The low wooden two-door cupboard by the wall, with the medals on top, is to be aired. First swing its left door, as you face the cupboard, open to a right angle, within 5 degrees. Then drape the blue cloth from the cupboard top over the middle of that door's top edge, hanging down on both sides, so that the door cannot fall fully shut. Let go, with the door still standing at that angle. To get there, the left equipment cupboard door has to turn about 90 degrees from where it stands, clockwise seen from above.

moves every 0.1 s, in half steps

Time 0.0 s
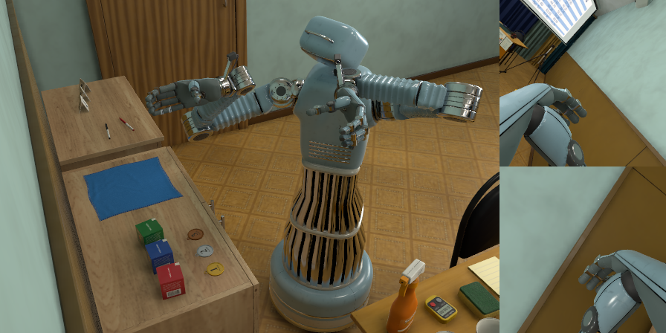C535 R444639527489493401401507511108t516523626i525655627m507655627r489656622l472656603e450697595 L542634488412512454454506589108t516477626i525345627m507345627r489344622l472344603e630635512

hold
L499502501
L490510499506504503500
L476526496516508507500e496504496
L462546496527512510500e489506494
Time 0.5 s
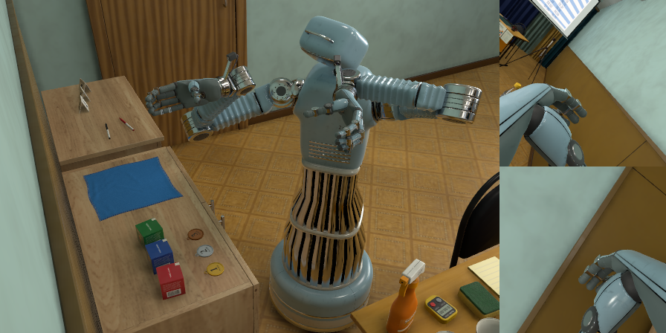C535 R444639527489493401401507511108t516523626i525655627m507655627r489656622l472656603e450697595 L540637487410512457457500590108t516477626i525345627m507345627r489344622l472344603e629635511

L449564500537516514500e486510492
L438582503548518520500e482518487
R501498501 L429598512562518525500e479524485
L422610524575516529500e473526485
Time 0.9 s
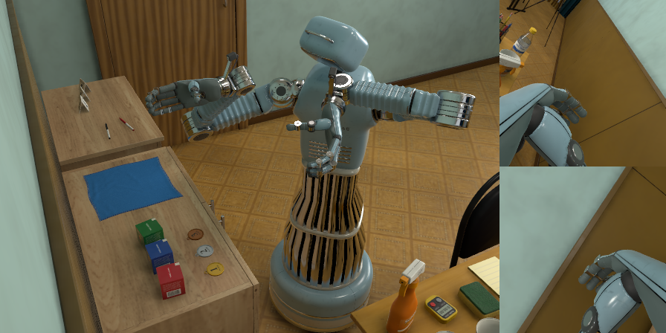C535 R444639527489493401401507511108t516523626i525655627m507655627r489656622l472656603e450697595 L526655489404510473471461588108t516477626i525345627m507345627r489344622l472344603e624639508

L417616541588512533500e474528483
L415618560602506539500e470532485
L417610575613498542500e470538485
L417594587623488540500e469544483
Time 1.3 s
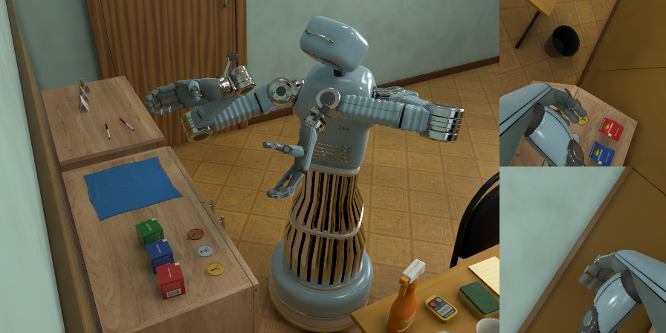C535 R444639527489493401401507511108t516523626i525655627m507655627r489656622l472656603e450697595 L507679501402498480495407536108t516477626i525345627m506345627r489344622l472344603e618646505

L418574594633478539500e463546486
L417548592639470536500e465546487
L417522581644464533500e466552489
L418498560646458529500e466554492
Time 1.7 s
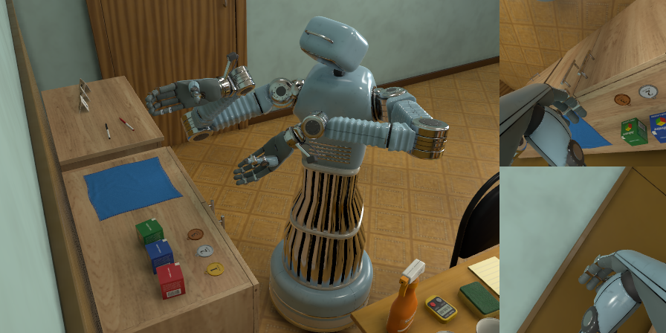C535 R444639527489493401401507511108t516523626i525655627m507655627r489656622l472656603e450697595 L489691519410504457525424440108t516477626i525345627m506345627r489344622l472344603e609657502

L421480534646456526500e466554495
L424470506644454525500e470558496
L431468473637454523500e470558499
L440472449629456523500
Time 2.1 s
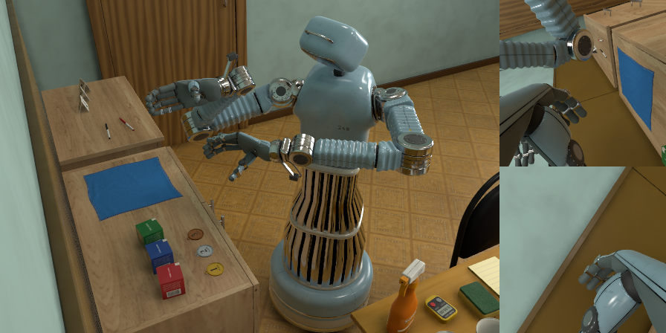C535 R444639527489493401401507511108t516523626i525655627m507655627r489656622l472656603e450697595 L473687521424543452559517421108t516477626i525345627m506345627r489344622l472344603e602668501

L452480430619456522500
L463492415608458522500e479546504
L475504411595460521500e480542506
L487512417581464521500e484538507
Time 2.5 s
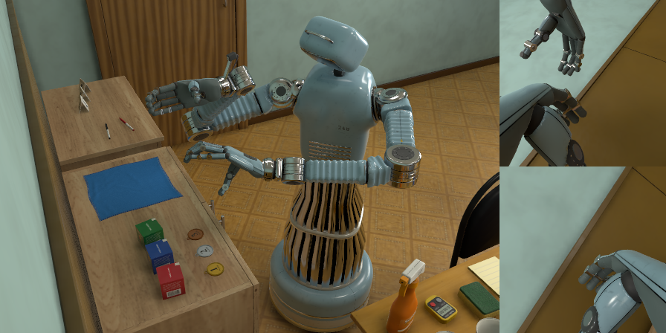C535 R444639527489493401401507511108t516523626i525655627m507655627r489656622l472656603e450697595 L464686505427564474568571482108t516477626i525345627m506345627r489344622l472344603e597678502

L495516425567468518500e486530506
L500518438550474515500e489524506
L501518453535480513500e493518504
L503510472521488507500e494510503
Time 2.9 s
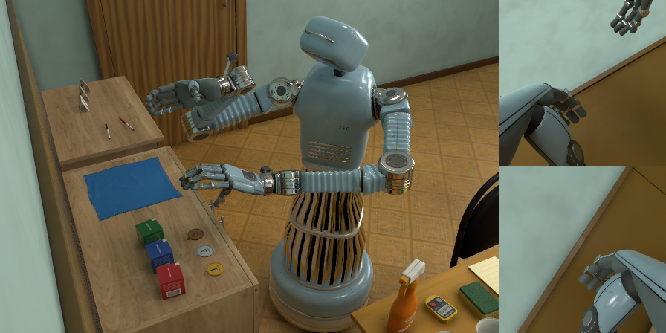C535 R444639527489493401401507511108t516523626i525655627m507655627r489656622l472656603e450697595 L463690491424563486559577526108t516477626i525345627m506345627r489344622l472344603e595683503

L503506489509494503500e499504501
hold
L501500501500500500500
hold
Rt500502500i500497500m500498500r500498500l500499501 Lt500498500i500502500m500502500r500502500l500501501
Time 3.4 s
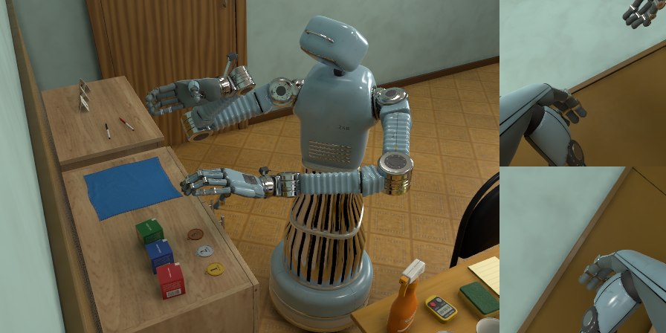C535 R444639527489493401401507511108t516523626i525655627m507655627r489656622l472656603e450697595 L463691490423563487557576530108t516477626i525345627m506345627r489344622l472344603e595684503

R492496500504500501500t500508502i500488500m500488500r500488500l501492503 L501500504t500492502i500512500m500512500r500512500l500508503
R477494500510498501500t500510502i500488500l500491503 L504504510503498500500t500490502i500512500m500512500r500512500l500509503
R458490500517496503500t500510500i500488500m500488500r500488500l500489501 L509510520508494500500t500490500i500512500m500512500r500512500l500512501
R441486500525496506500t500512500i500488500m500488500r500488500l500489499 L516514530513490499500t500488500i500512500m500512500r500512500l500511499
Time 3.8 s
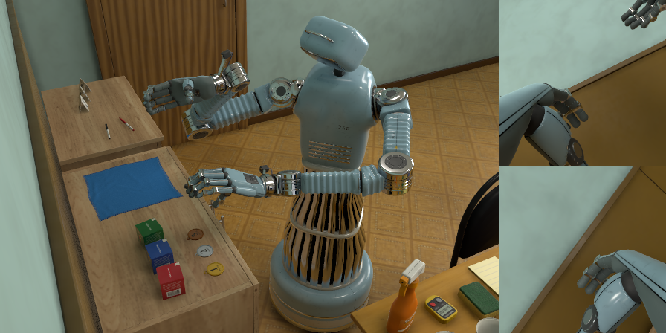C535 R439638526490500400401505510093t516533628i525642627m506643627r489643622l473645607e449696598 L464692492423563487556575534093t516467628i525358627m506357627r489357622l472355607e595684503

R429488503531496505500t500510499i500488500m500488500r500488500l500489499 L520520539517486497500t500490499i500512500m500512500r500512500l500511499
R419492507534496505500t500508499i500489500m500489500r500489500l500490500e486472543 L523528548521482498500t500492499i500512500m500512500r500512500l500511499e496502501
R418502515535496507500t500506499i500495500m500495500r500495500l500495500 L526532551521482498500t500494499i500505500m500505500r500505500l500505500e492512503
R424512523537496508500t500509500i500497500m500496500r500497500l500497500 L524530549521484498500t500492500i500505500m500505500r500505500l500505500e489518506
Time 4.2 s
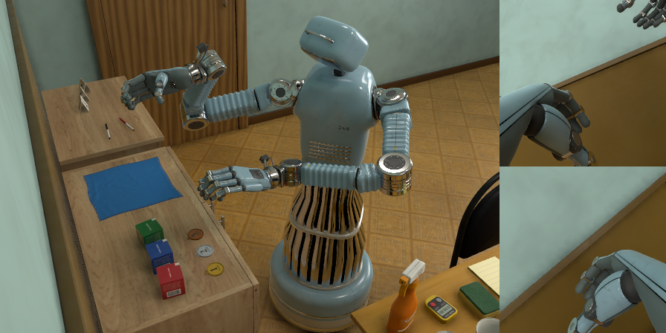C535 R422638528494525403400499506070t516542628i525628627m506629627r489630622l473632606e446691606 L469698502426566487552569551069t516458628i525372627m506371627r489371622l473369606e594685503

R434522530535498507500t500503500i500498500m500499500 L523530548521484498500t500500499i500501500m500501500r500503500
R444532534534498505500i500499500m500499500 L521530547520484497500t500494501i500506500m500504500r500503500
R454544538535496507500t500503500i500498500m500498500r500499500 L521530547520484497500t500495500i500502500m500502500
R465550544535496507500t500511501i500493500m500496500 L520530545521484498500e475532517
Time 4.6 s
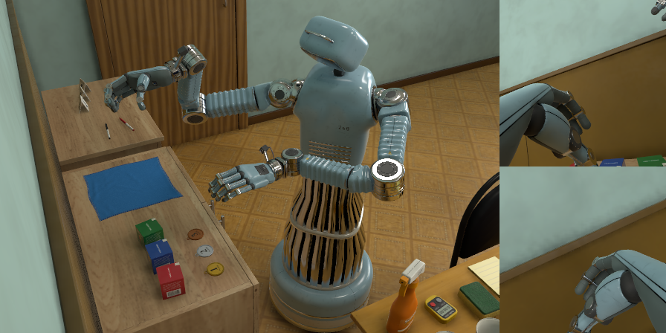C535 R409646535495550413400493502064t516547628i525627627m506628627r489629622l473631606e446691615 L475705512428569489545558567059t516451628i525376627m506375627r489374622l473372606e591692506

R475556545537498505500t500501500i500499500m500499500 L520532545521484498500t500497499e472534520
R482560547538496507500t500501500i500502500m500501500 L520534545520484500500t500497500i500502500m500502500e470538521
R490562547538496507500 L519536544521482498500t500490500i500508500m500505500e469542526
R495562548537496505500i500502500 L519540547524482498500t500499500i500499500m501500500e468546533
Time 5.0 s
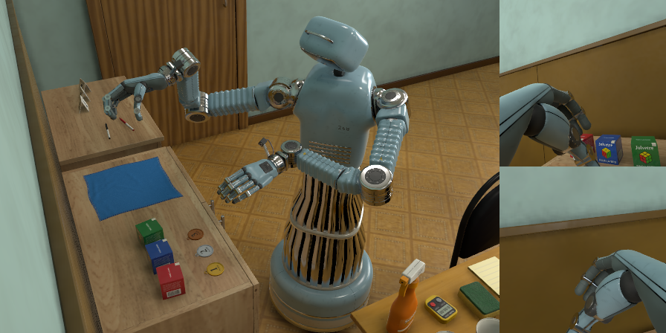C535 R405661546494572430401488496059t516551628i525626627m506627627r489628622l473631606e448694625 L479713522430571491536546581051t516446628i525379627m506377627r489374622l473372606e585700511

R499562544535496504500i500501500 L519540547523482500500i500497500m500498500e468546536
R502562541534496505500 L517540542521482498500
R504562541535496507500 L516542538521484498500
R509564542537496505500 L514542537520484497500
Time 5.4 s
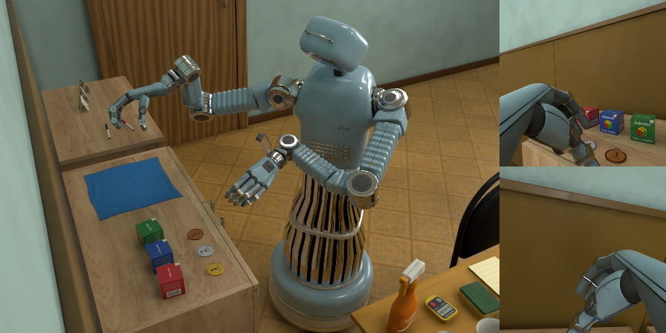C535 R405675557493587451402486489060t516551628i525627627m506627627r489628622l473631606e451699633 L483722531432573494525531592054t516446628i525376627m506375627r489374622l473372606e579710519

R510566541537496505500 L513544535518484498500
R510566541537496505500 L510546532520482500500e479536541
R512566540535496504500 L507548530521482498500e482532541
R514564537535494504500 L506550528521484498500e486534540
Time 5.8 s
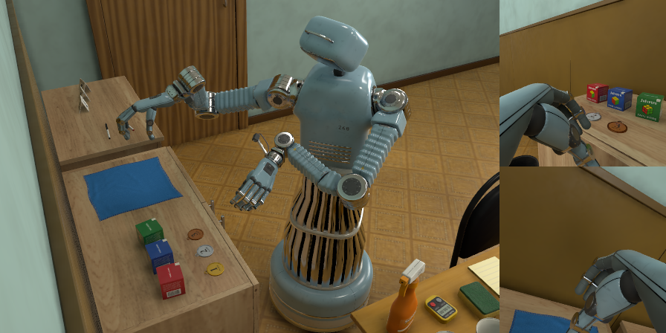C535 R407691567490597477403485482060t516551628i525627627m506627627r489628622l473631606e455702642 L485732538433574496512517598054t516446628i525376627m506375627r489374622l473372606e574719528

R514566537535494504500 L504554524521484498500e489532537
R513570535537496505500 L502554518520484497500e485516527
R514572534537496505500 L496556516521484498500e480498517
R514574534537496505500 L493560510521482498500e482498516
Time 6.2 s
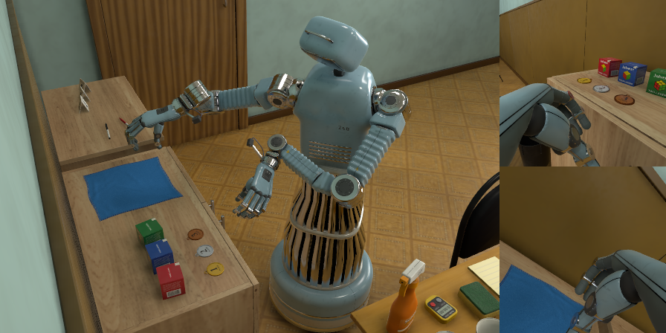C535 R410706576486599504404487475060t516551628i525627627m506627627r489628622l473631606e459703650 L485744543434575500500501600054t516446628i525376627m506375627r489374622l473372606e571723534

R513572530534496505500 L492556503521484498500e489510523
R510568524533496504500 L492546500518488498500e492510517
R506554517525496503500 L494530500511492500500e490498507
R503536511516496501500 L496518499507494499500e492492500
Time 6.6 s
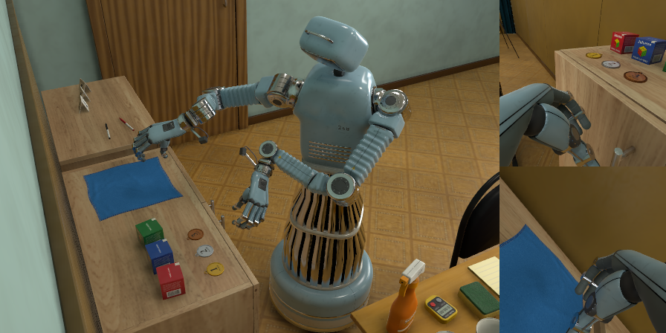C535 R411721583482595526405490469060t516551628i525627627m506627627r489628622l473631606e462702656 L483755544434575502490488599054t516446628i525376627m506375627r489374622l473372606e569724537

R501518507508498500500 L497508500e494492500
R503508503 L500502500
hold
hold
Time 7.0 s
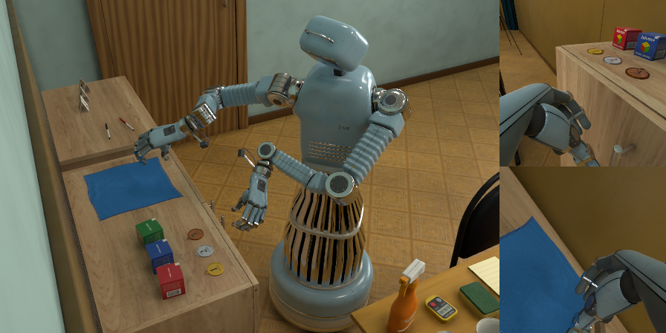C535 R412723584481594530406491468060t516551628i525627627m506627627r489628622l473631606e462701656 L483756544435576503488486598054t516446628i525376627m506375627r489374622l473372606e568723537

hold
R500498500
hold
R500496500
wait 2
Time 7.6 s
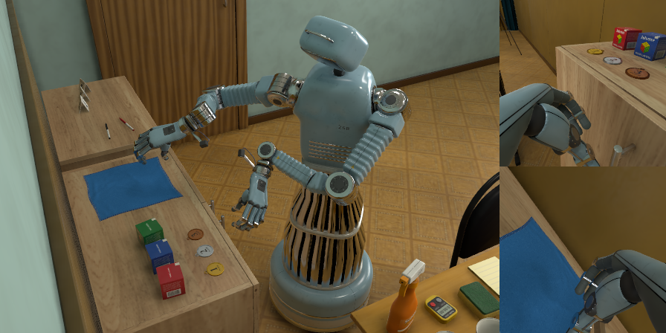C535 R411723584481594530406491468060t516551628i525627627m506627627r489628622l473631606e462701656 L483756544435576503489486598054t516446628i525376627m506375627r489374622l473372606e568723537

L494506500t500498500i500502500m500502500r500502500l500503500
L486516503t500495500i500505500m500505500r500505500l500505500
L477528506r500505500l500505500
L470536507t500496499i500505500m500505500r500505500l500505500
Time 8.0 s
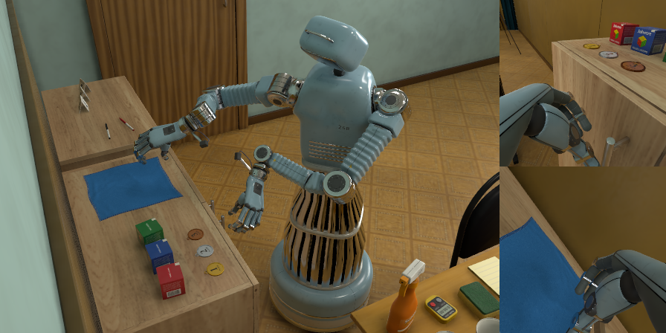C535 R411723584481594530406491468060t516551628i525627627m506627627r489628622l473631606e462701656 L479761544435576503488486598046t516442628i525380627m506380627r489379622l473377606e567723540

L469538506t500496499i500505500m500505500r500505500l500505500
L470534504t500496499i500505500m500505500r500505500l500505500
L475528503t500495499i500505500m500505500r500505500l500505500
L482522502t500495499i500505500m500505500r500505500l500505500e486498514
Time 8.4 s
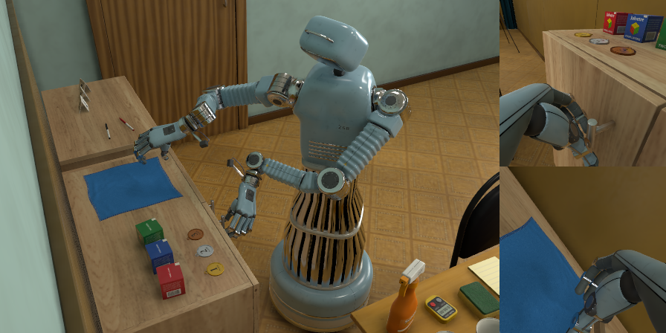C535 R411723584481594530406491468060t516551628i525627627m506627627r489628622l473631606e462701656 L473768545435576503488486598033t517435627i525386627m506386627r489385622l473383606e563724546

L489514500t500495499i500505500m500505500r500505500l500505500e490496507
L494506500t499495502i500505500m500505500r500505500l500505500
Lt500496500i500505500m500505500r500505500l500505500
Lt500495499i500505500m500505500r500505500l500505500
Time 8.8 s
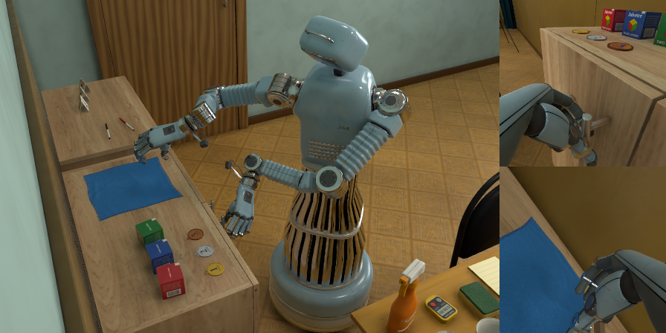C535 R411723584481594530406491468060t516551628i525627627m506627627r489628622l473631606e462701656 L471769545435576503489486598020t516429627i525393627m506392627r489391622l472390606e562724547

Li500505500m500505500r500505500l500505500
Li500505500m500505500r500505500l500505500
Lt500503502i500505500m500505500r500505500l500505500
Lt500505501i500505500m500505500r500505500l500505500
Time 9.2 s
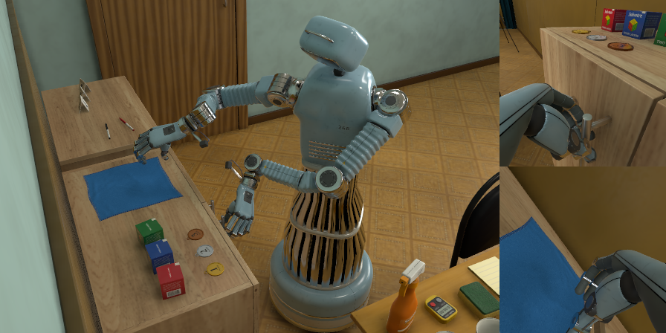C535 R411723584481594530406491468060t516551628i525627627m506627627r489628622l473631606e462701656 L472769545435576503488486598012t516427627i525399627m506398627r489398622l472396606e562724547

Li500505500m500499500r500505500l500505500
L501500501i500505500m500499500r500505500l500505500
L506500503i500505500r500505500l500505500
L513500504500504500500t500491498i500502499m500502499l500502500
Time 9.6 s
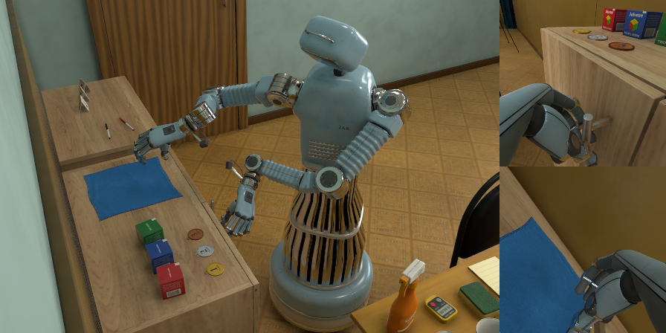C535 R411723584481594530406491468060t516551628i525627627m506627627r489628622l473631606e462701656 L472769545435576503489486598014t516431628i525404628m506397628r489404622l472402606e562724547

L526498508500508500500t501481493i499506497m500505498
L542498511500514500500t502475490i497511495m500508498
L567500515500520500500t502480490i497515494m500508498
L588500517500524500500t502482492m500510497r500501500l500501500e589530450
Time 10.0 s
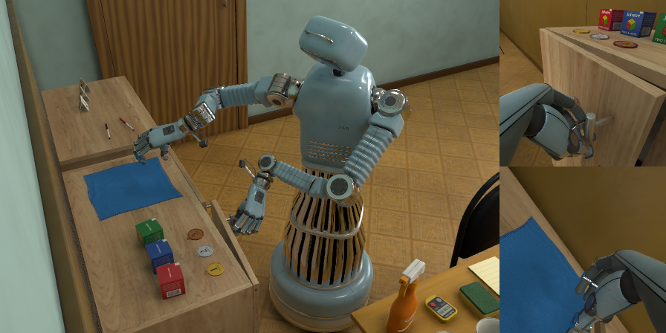C535 R411723584482594530406492468060t516551628i525627627m506627627r489628622l473631606e462701656 L483769548435576511501487599004t516420625i526402628m507397627r489405622l472402606e570727540

L600500512500528500500i497516494e600522444
L603500507500528500500t503483492
L602500499501526501500e616506451
L602500494501526501500e620498456
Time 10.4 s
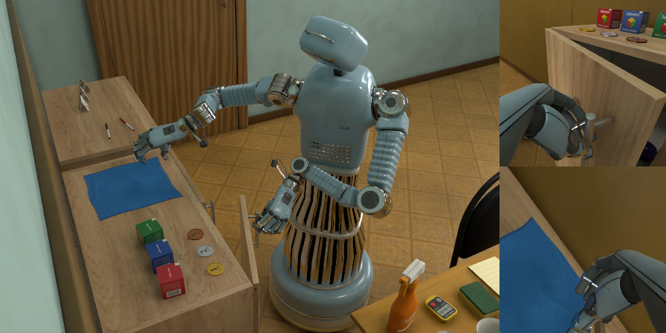C535 R411723584482594530406492468060t516551628i525627627m506627627r489628622l473631606e462701656 L505769550439575524521486597004t515421625i526402628m507398627r489406622l472403606e593730528

L599500488500524500500e611478453
L595500484500520500500e606462456
L595500478500518500500e609450458
L597500470501518499500e616438463
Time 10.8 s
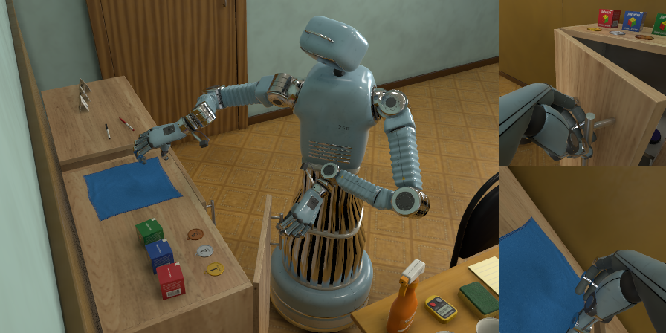C535 R411723584482594530406492468060t516551628i525627627m506627627r489628622l473631606e462701656 L526769547443575533536487592004t514420625i526402628m507397627r489406622l472403606e617723519

L597500464501518499500e620424470
L596500457500516500500e619414482
L593500451500514500500t506483493e615408495
L590500446499512499500e606406507
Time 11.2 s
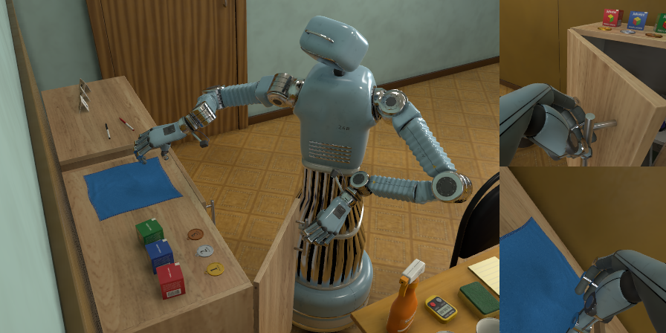C535 R412723584481594530406491468060t516551628i525627627m506627627r489628622l473631606e462701656 L546769538448575540547486587003t513420625i525403628m507397627r489406622l472403606e643705515

L583500442499510499500e595412518
L577500439500508500500e582418525
L575500433500506500500e574428534
L573500426499506499500t507483492m499511496e572442546
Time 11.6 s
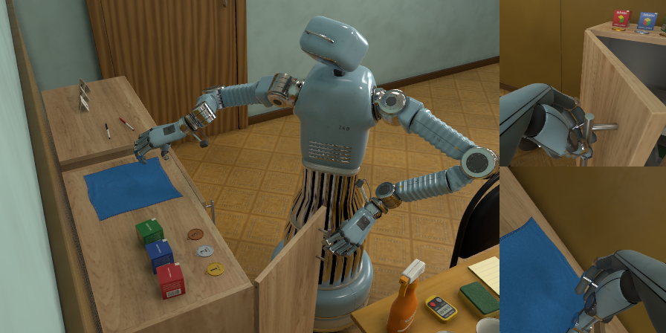C535 R412723584481594530406491468060t516551628i525627627m506627627r489628622l473631606e462701656 L563769526450575544553486584003t513420625i525404628m507397627r489406622l472403606e662688520

L572500419499504499500e568460556
L567500415499502499500e557478556
L560500413e546492551
L553500415e536510546
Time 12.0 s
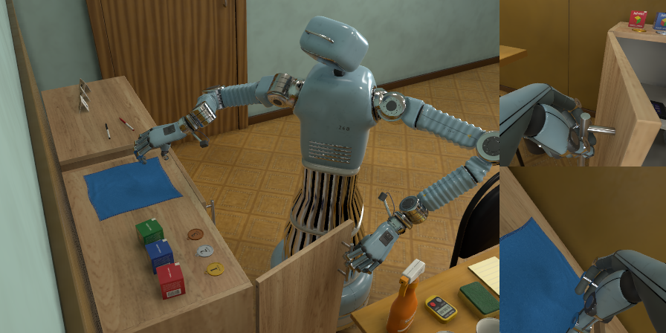C535 R412723584481594530406491468060t516551628i525627627m506627627r489628622l473631606e462701656 L576769508452576545556487582000t518418625i524411625m507397627r489406622l472403606e674683532

R500500500 L545500423i498508497e524516535
L538500439t501485492
L529500450i499505498r500499500
L522500460
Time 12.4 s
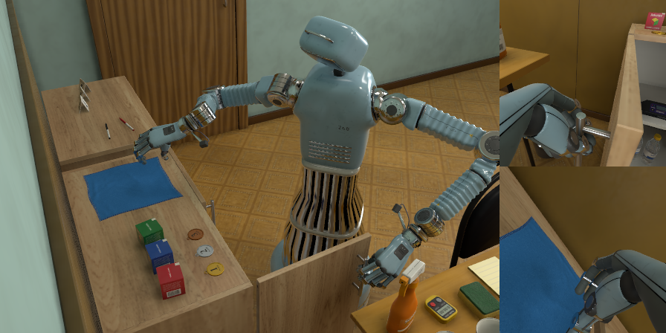C535 R411723584482594530406492468060t516551628i525627627m506627627r489628622l473631606e462701656 L583769495452576544555487582000t516416624i524409625m507396627r489405622l472403606e677687537

L515500473501498499500t502486493e497496494
L511500486e497494494
L508500494r500500501e499492496
hold
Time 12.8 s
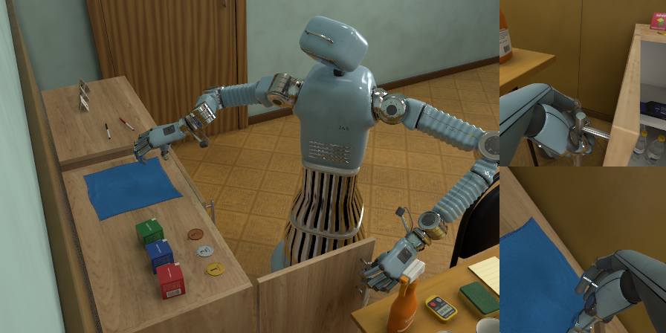C535 R411723584481594530406491468060t516551628i525627627m506627627r489628622l473631606e462701656 L584769492452576544555487583000t516416624i524409625m507396627r489405622l472403606e677687537

hold
hold
L501500501500500500500
hold
hold
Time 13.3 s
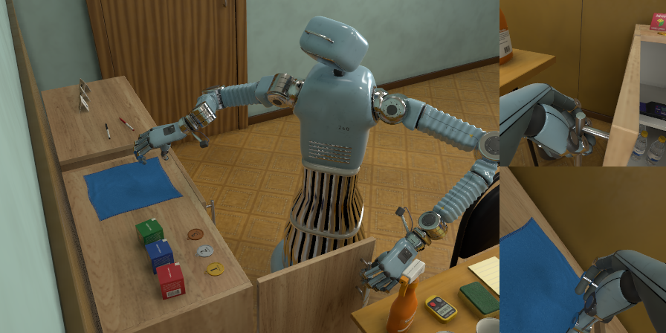C535 R412723584481594530406491468060t516551628i525627627m506627627r489628622l473631606e462701656 L584769492451576544555487583000t516416624i524409625m507396627r489405622l472403606e677687537

L501500501
L500500500500500500500
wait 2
L501500501
Lt502488493i499505498m499511496
R500500500 Lt500495496i500502499m499506498
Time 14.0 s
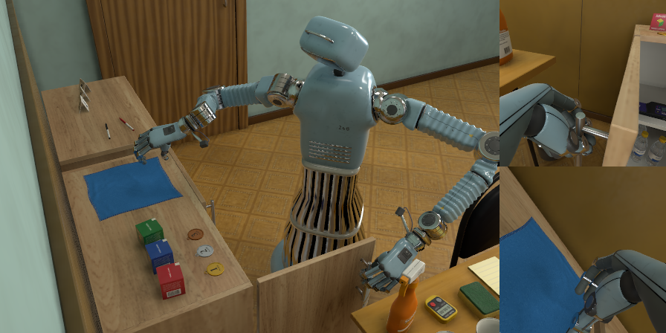C535 R412723584481594530406491468060t516551628i525627627m506627627r489628622l473631606e462701656 L584769491452576543555488583000t516417624i524409625m507396627r489405622l472403606e677687537

R500504500 Lt499502500i501498501m500500501r500499500
R499508499 L504500501t498508501i501495501m500498500r500497500l500497500
R496510499 L507500501503498500500t499504500i501494501m500496500r500495500l500495500
R494514497 L506498500t500513502i500481501m500489499r500487501l500484500
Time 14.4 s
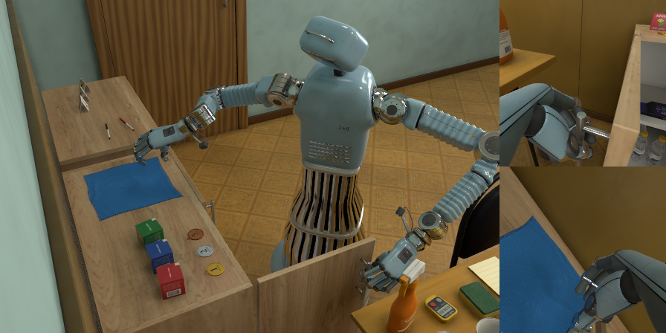C535 R411725584481594530406491468060t516551628i525627627m506627627r489628622l473631606e462702656 L585769492451576544555487583007t514422624i525405626m507393628r489403622l472401606e677687537

R493518496500502500500 L506494497t501515503i501476501m499487499r500481501l500482502
R491520497 L511484491t501515504i500480501m499487500r500484501l501483501
R491520497 L521468482t501509502m500495500r500487499l500488499
R493524499 L532448470t500508501m500499500
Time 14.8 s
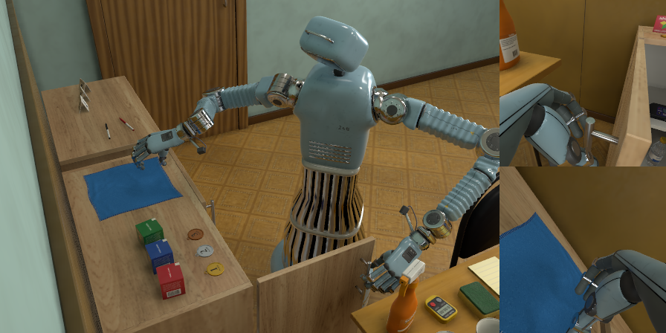C535 R409729583482594530405492469060t516551628i525627627m506627627r489628622l473631606e462703655 L587766490451575544554487583043t515439629i526381628m506379627r489383623l473380607e678684538

R496528499 L544428459t500503499m500501500l500497499
R496530499 L551418466501500499500t501500498i499500500r500499500
R499532499 L552416484
R500528500 L552414507
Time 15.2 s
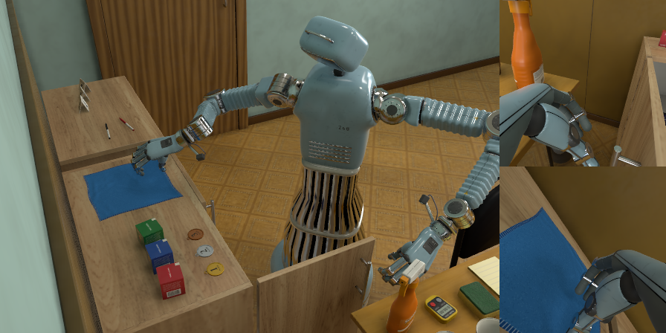C535 R408735583482594530405492469060t516551628i525627627m506627627r489628622l473631606e464706656 L598749483452576544554486583046t516442628i525380628m506380627r489379622l473377606e681670542

R500524500e503502503 L551416534
R499520501 L547418549
R500514503 L543422551501502501500
R500508500 L536436541
